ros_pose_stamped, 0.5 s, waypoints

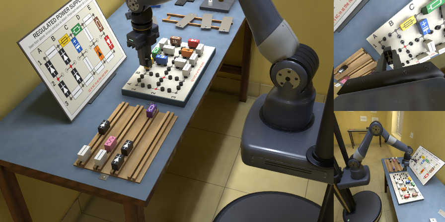R 558 -81 104, 0 -1 -100, -32 -95 1, 19. Base. Camera 6 1090 909, 30 -72 -62, -94 -35 -4
pose: {position: {x: 0.5580, y: -0.0812, z: 0.1043}, orientation: {x: 0.986, y: -0.164, z: 0.000, w: 0.004}}
gripper: {position: 0.0187}
base: {forward: 0.0000, left: 0.0000, turn_left: 0.000}

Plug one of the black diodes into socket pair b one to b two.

pose: {position: {x: 0.5496, y: -0.1298, z: 0.0735}, orientation: {x: 1.000, y: -0.015, z: 0.000, w: 0.002}}
gripper: {position: 0.0097}
